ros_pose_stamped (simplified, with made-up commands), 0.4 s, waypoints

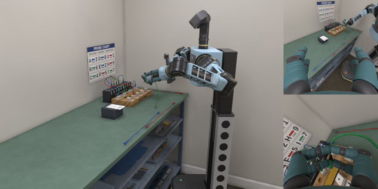R 427 -531 152, 50 -81 -30, -71 -18 -68, 0, tips 19 -5 107, 19 6 108, -19 10 108, -19 -10 108. L 361 461 392, 31 -86 -40, -94 -34 0, 112, tips 19 66 131, 19 -66 131, -19 -66 131, -19 66 131. Base. Camera 443 1759 685, 1 -96 -28, -100 -1 0
right_pose: {position: {x: 0.4272, y: -0.5307, z: 0.1523}, orientation: {x: 0.495, y: -0.637, z: 0.588, w: 0.064}}
right_gripper: {position: 0.0000}
right_thumb: {thumb_x: 0.0186, thumb_y: -0.0053, thumb_z: 0.1074}
right_index: {index_x: 0.0186, index_y: 0.0057, index_z: 0.1078}
right_middle: {middle_x: -0.0186, middle_y: 0.0099, middle_z: 0.1076}
right_ring: {ring_x: -0.0186, ring_y: -0.0104, ring_z: 0.1076}
left_pose: {position: {x: 0.3613, y: 0.4607, z: 0.3920}, orientation: {x: 0.686, y: -0.482, z: 0.448, w: 0.312}}
left_gripper: {position: 0.1117}
left_thumb: {thumb_x: 0.0186, thumb_y: 0.0660, thumb_z: 0.1311}
left_index: {index_x: 0.0186, index_y: -0.0661, index_z: 0.1311}
left_middle: {middle_x: -0.0186, middle_y: -0.0661, middle_z: 0.1311}
left_ring: {ring_x: -0.0186, ring_y: 0.0661, ring_z: 0.1310}
base: {forward: 0.0000, left: 0.0000, turn_left: 0.000}

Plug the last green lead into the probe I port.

right_pose: {position: {x: 0.4363, y: -0.5544, z: 0.1545}, orientation: {x: 0.640, y: -0.371, z: 0.627, w: 0.243}}
right_thumb: {thumb_x: 0.0186, thumb_y: 0.0037, thumb_z: 0.1003}
right_index: {index_x: 0.0186, index_y: -0.0087, index_z: 0.0943}
right_middle: {middle_x: -0.0186, middle_y: -0.0047, middle_z: 0.0949}
right_ring: {ring_x: -0.0186, ring_y: 0.0047, ring_z: 0.0949}
left_pose: {position: {x: 0.3614, y: 0.4609, z: 0.3919}, orientation: {x: 0.686, y: -0.481, z: 0.448, w: 0.312}}
left_thumb: {thumb_x: 0.0186, thumb_y: 0.0661, thumb_z: 0.1310}
